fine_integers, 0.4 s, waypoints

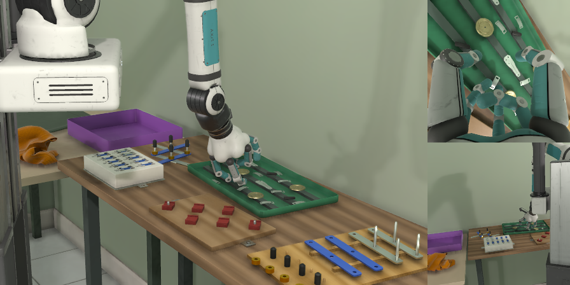R 455 362 49, 41 35 -84, 42 -89 -17, 52, tips 0 -60 147, 56 -18 146, -12 -17 93, -13 18 147, -21 -7 147. Camera 193 -1296 634, 11 95 -29, 99 -11 1
45541,36169,4899,-27228,-5416,-7067,5210,0,-5958,14662,5623,-1820,14641,-1194,-1665,9350,-1281,1799,14664,-2099,-679,14681

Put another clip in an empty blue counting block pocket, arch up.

46221,35711,4370,-27258,-5416,-7007,5193,0,-5951,14664,5707,-1865,14716,-1234,-1708,9366,-1362,1790,14665,-2112,-674,14678
